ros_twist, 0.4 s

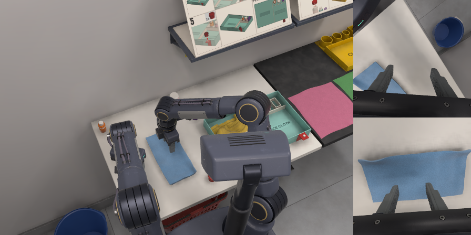R 458 -16 77, 0 0 -100, -100 0 0, 50. L 372 167 152, 0 0 -100, 65 76 0, 70. Base. Camera -293 269 1274, 57 -24 -79, -42 -91 -2

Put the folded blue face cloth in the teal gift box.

right_twist: {linear: {x: -0.003, y: -0.002, z: -0.036}, angular: {x: 0.00, y: 0.00, z: 0.00}}
right_gripper: {position: 0.050}
left_twist: {linear: {x: 0.000, y: 0.000, z: 0.000}, angular: {x: 0.00, y: 0.00, z: 0.00}}
left_gripper: {position: 0.070}
cmd_vel: {linear: {x: 0.000, y: 0.000}, angular: {z: 0.000}}
